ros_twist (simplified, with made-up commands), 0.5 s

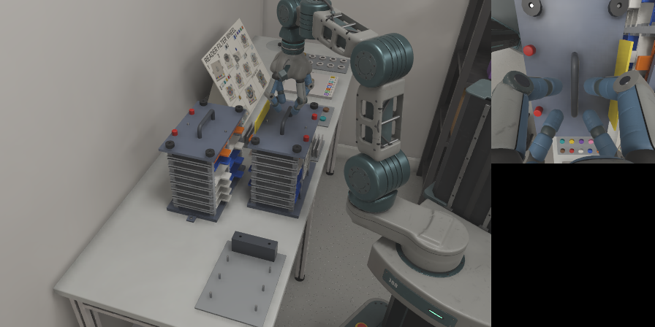R 45 -498 302, 0 0 -100, -25 -97 0, 45, tips 0 -32 158, 32 0 158, 0 32 157, -32 0 158. Base. Camera 874 244 951, -53 -59 -62, -75 67 1

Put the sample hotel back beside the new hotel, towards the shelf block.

twist: {linear: {x: -0.008, y: 0.071, z: 0.089}, angular: {x: 0.00, y: 0.00, z: 0.00}}
gripper: {position: 0.060}
thumb: {thumb_x: 0.000, thumb_y: -0.016, thumb_z: 0.000}
index: {index_x: 0.014, index_y: 0.000, index_z: 0.000}
middle: {middle_x: 0.000, middle_y: 0.013, middle_z: -0.001}
ring: {ring_x: -0.014, ring_y: 0.000, ring_z: 0.000}
cmd_vel: {linear: {x: 0.000, y: 0.000}, angular: {z: 0.000}}
